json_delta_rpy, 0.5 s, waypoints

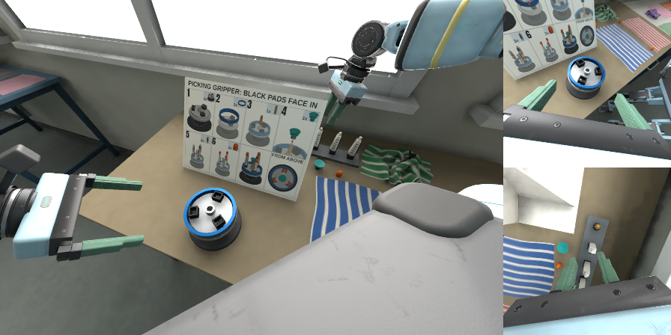R 525 -465 965, 6 15 -99, 94 -35 0, 38. L 411 107 989, -1 -78 -62, -100 2 0, 108. Base. Head -25 50. Camera 193 -32 1280, 58 -27 -77, -42 -91 0

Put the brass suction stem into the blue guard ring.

{"right": {"position": {"x": 11.8, "y": 2.1, "z": -5.2}, "rotation": {"roll": 0.5, "pitch": -0.6, "yaw": 3.4}, "grip": 0.32}, "left": {"position": {"x": -0.1, "y": 0.3, "z": 0.0}}, "head": {"pan": 0.1, "tilt": 0.1}}
